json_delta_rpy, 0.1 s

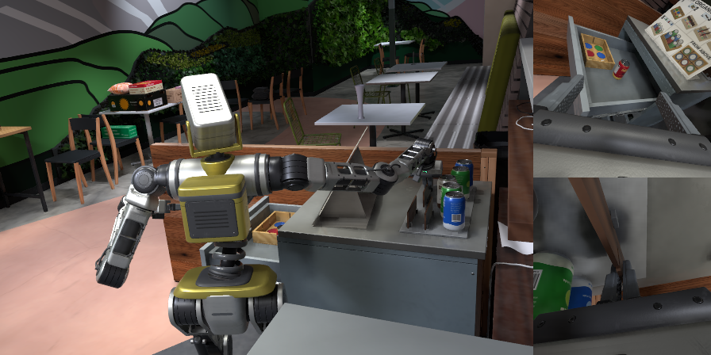R 493 -697 294, 47 -17 -87, 34 94 0, 4. L 337 230 321, 60 -73 -33, -69 -68 25, 110. Base. Camera -1291 -317 950, 94 13 -31, 10 -99 -10

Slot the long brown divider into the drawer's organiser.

{"right": {"position": {"x": -0.4, "y": -0.4, "z": 5.0}, "grip": 0.00}}
